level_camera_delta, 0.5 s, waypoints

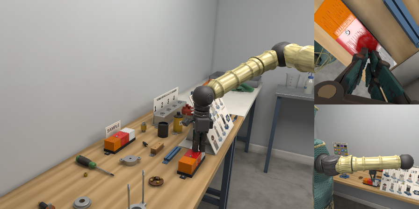R 193 500 966, 0 100 0, -5 0 100, 8. Camera 1435, 1 31 95, 100 -3 0

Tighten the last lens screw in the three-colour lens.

R493502488499614500499
